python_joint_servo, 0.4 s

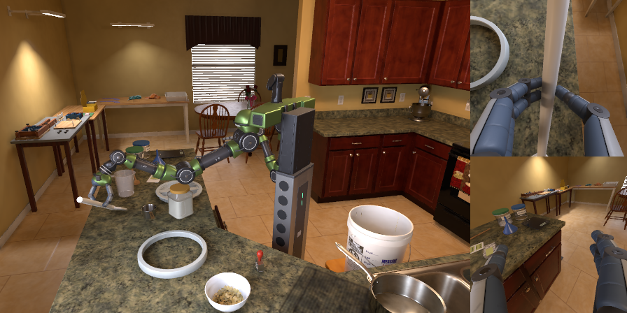R joints 18 0 143 58 -81 68, 561 -230 1162, 97 0 -25, 0 -100 0, 126, tips 0 -75 146, 12 74 147, -12 74 147. L joints 57 61 57 -16 -71 155, 408 917 1125, -37 37 -85, 71 71 0, 15, tips 0 16 144, 12 -16 146, -12 -16 146. Torso joints 600. Base. Camera -906 1570 1859, 58 -74 -35, -78 -62 1
right.servo_j([0.306, 0.004, 2.494, 1.012, -1.415, 1.191])
right.gripper.move(0.126)
right.move_thumb(0.000, -0.075, 0.146)
right.move_index(0.012, 0.074, 0.147)
right.move_middle(-0.012, 0.074, 0.147)
left.servo_j([1.002, 1.056, 0.999, -0.275, -1.233, 2.698])
left.gripper.move(0.015)
left.move_thumb(0.000, 0.016, 0.144)
left.move_index(0.012, -0.016, 0.146)
left.move_middle(-0.012, -0.016, 0.146)
torso.move(0.600)
base.move(0.000, 0.000, 0.000)

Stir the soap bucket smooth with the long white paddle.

right.servo_j([0.309, -0.011, 2.492, 1.023, -1.392, 1.157])
left.servo_j([0.771, 1.084, 1.098, -0.666, -1.260, 2.582])
left.gripper.move(0.001)
left.move_thumb(0.000, -0.008, 0.132)
left.move_index(0.012, 0.005, 0.136)
left.move_middle(-0.012, 0.006, 0.136)
